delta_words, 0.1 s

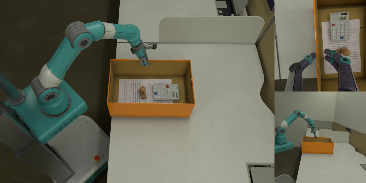R 42 1082 792, 34 94 -1, -2 0 -100, 19, tips 0 -17 122, 10 16 123, -10 17 123. Camera 1247, 0 87 49, 100 1 0

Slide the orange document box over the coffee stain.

R right 3 down 20 close 11t500509496i500493497m500493497
